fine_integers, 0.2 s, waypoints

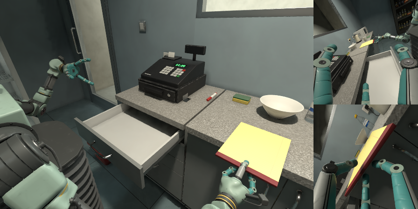R 573 -571 867, 100 -3 0, 0 0 -100, 38, tips 0 -31 146, 22 13 145, -22 13 145. L 458 288 1098, 23 -97 -7, -97 -23 5, 142, tips 0 82 147, 71 -41 147, -71 -41 147. Camera 68 -603 1372, 65 58 -48, 66 -75 -3
57303,-57114,86739,-11891,12299,-12288,3791,0,-3062,14562,2158,1275,14511,-2162,1292,14499,45765,28783,109756,14539,-10906,13027,14210,0,8202,14656,7111,-4104,14652,-7111,-4103,14652

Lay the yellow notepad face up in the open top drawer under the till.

61509,-57215,86942,-11918,12334,-12297,4803,0,-3229,14683,2772,1579,14708,-2773,1595,14695,45699,28779,109773,14531,-10917,13040,14210,0,8202,14656,7111,-4104,14652,-7111,-4104,14652
